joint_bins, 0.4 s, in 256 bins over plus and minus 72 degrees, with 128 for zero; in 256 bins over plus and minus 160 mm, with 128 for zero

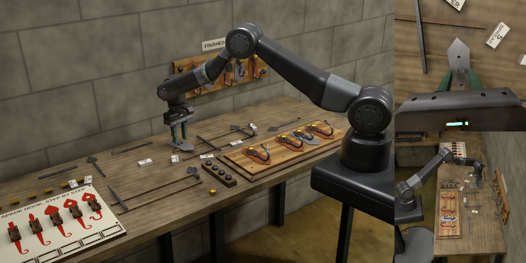R joints -23 71 44 0 65 22, 723 214 840, -2 0 -100, -2 100 0, 38. Torso joints 501. Base. Camera -457 1108 1572, 69 -58 -43, -66 -75 -5

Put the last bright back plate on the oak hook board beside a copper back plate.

128 130 128 128 126 128 88 128 128 128 128
